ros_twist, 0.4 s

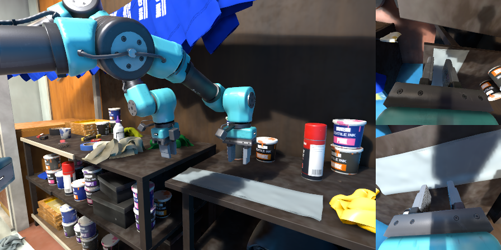R 824 -21 799, 0 -1 -100, -53 85 -1, 38. L 633 135 801, 13 9 -99, 83 53 16, 22. Camera 437 -517 999, 38 91 -14, 92 -39 -2

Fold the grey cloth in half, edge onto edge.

right_twist: {linear: {x: -0.004, y: -0.008, z: -0.162}, angular: {x: 0.03, y: -0.01, z: 0.00}}
right_gripper: {position: 0.086}
left_twist: {linear: {x: 0.000, y: 0.000, z: 0.000}, angular: {x: 0.00, y: 0.00, z: 0.00}}
left_gripper: {position: 0.022}
